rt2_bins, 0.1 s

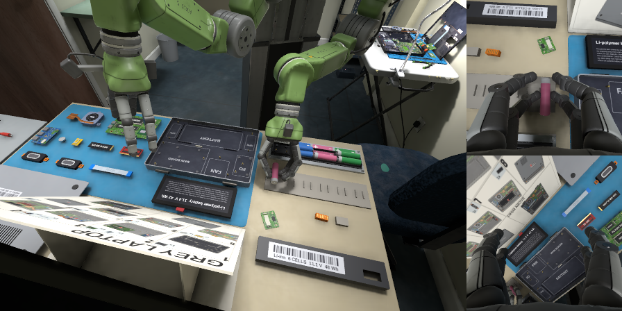R 333 -518 1027, 17 -21 -96, -94 -34 -9, 126, tips 18 -74 147, 18 74 147, -18 74 147, -18 -74 147. L 409 -198 867, 55 -24 -80, -40 -92 0, 23, tips 18 20 147, 18 -20 146, -18 -12 148, -18 18 148. Base. Camera 710 -392 1337, -63 15 -76, 23 97 1

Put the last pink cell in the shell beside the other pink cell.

0 128 128 128 128 128 128 0 128 128 128 128 128 128 128 128 128 128 128 128 125 136 133 129 126 110 207 128 128 128 128 128 128 128 128 128 128 128 128 128 128 128
